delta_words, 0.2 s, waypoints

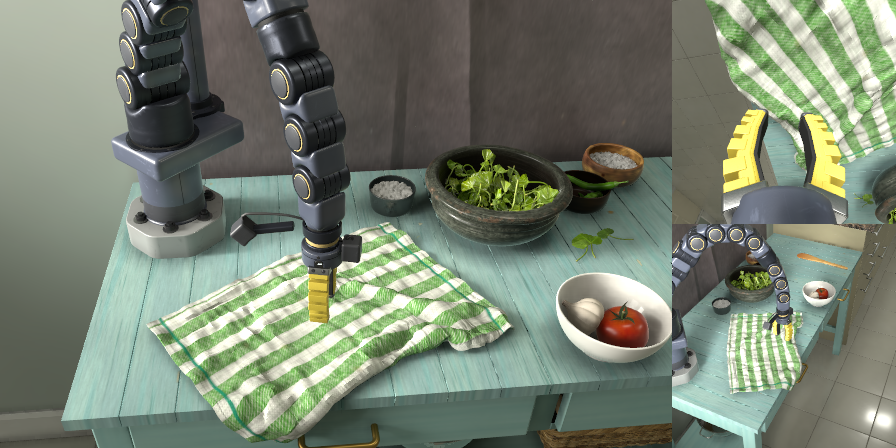R -16 551 609, 0 100 0, 15 0 99, 32. Camera 669, 0 58 81, 100 0 0

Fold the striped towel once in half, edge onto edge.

R left 56 down 2 away 5 cw 10 close 2
